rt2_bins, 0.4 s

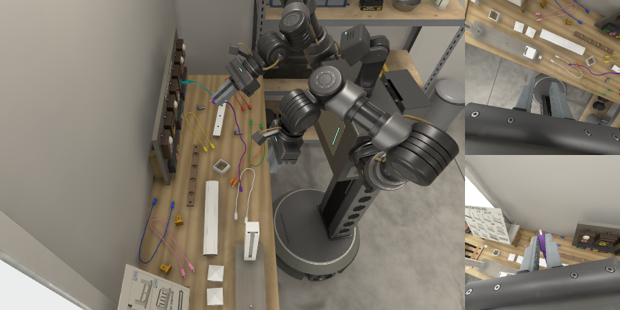R 533 38 1394, 78 20 -59, 25 -97 0, 12. L 413 249 1333, 20 0 -98, 0 -100 0, 26. Base. Camera 605 750 2101, -9 -58 -81, -99 16 0

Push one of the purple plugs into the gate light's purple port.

0 129 132 177 129 124 141 255 128 128 128 128 128 128 194 128 128 128
